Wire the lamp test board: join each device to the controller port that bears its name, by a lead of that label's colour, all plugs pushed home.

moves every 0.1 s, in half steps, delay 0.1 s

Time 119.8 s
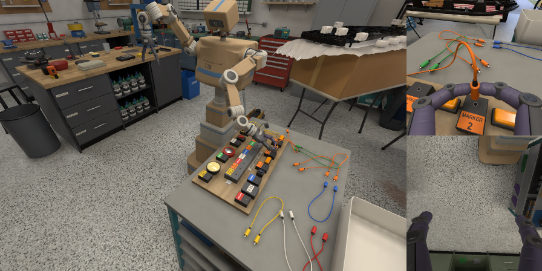C537 R418581560499600498579500439126t500426646i500574647e448520609 L601657431583543466464495407008t500513629i500489630e540592506

L504496502
hold
hold
hold
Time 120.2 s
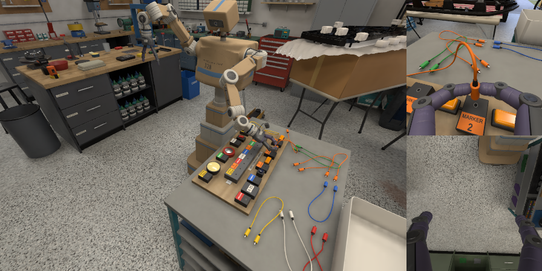C537 R418581560499600498579500439126t500426646i500574647e448520609 L601657431583543466464495407008t500514629i500489630e540592506

L500500502498500496500
L498504502497500492500
L496508502497500490500
L496508500497502488500
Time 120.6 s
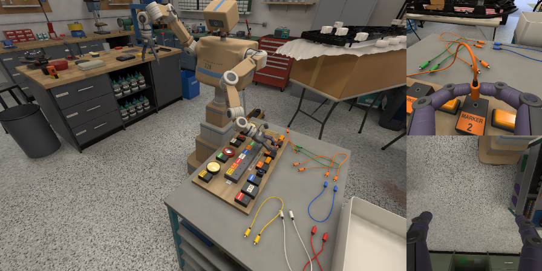C537 R418581560499600498579500439126t500426646i500574647e448520609 L601658431585540465464496407008t500514629i500489630e540594506

L496510502497502488500
L498510504
L500508504
L502504502
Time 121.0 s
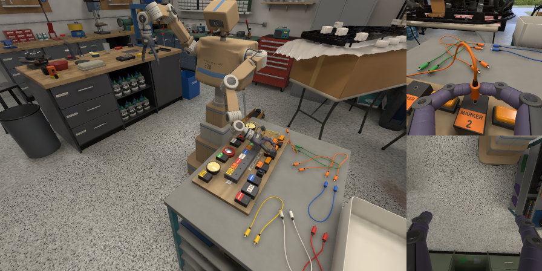C537 R418581560499600498579500439126t500426646i500574647e448520609 L600661431587534464463496407008t500514629i500489630e542601507

L502504502
L500504502
L500504502
L502502502
